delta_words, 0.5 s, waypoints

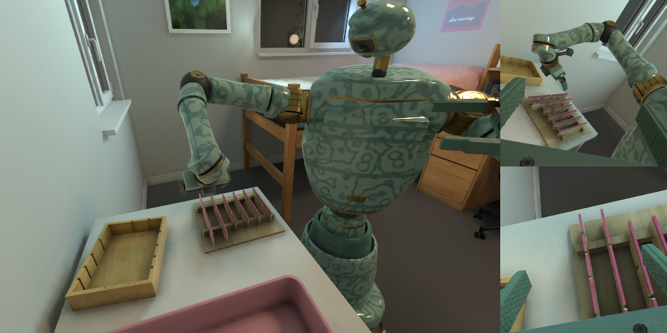R -147 369 614, -25 71 66, 93 -1 35, 110. L 328 111 387, -89 7 44, 41 -28 87, 110. Base. Camera 520, -1 44 90, 100 1 0

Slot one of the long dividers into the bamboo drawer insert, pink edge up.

R right 0 tipaway 0 close 79 L right 0 tipaway 0 B500500500
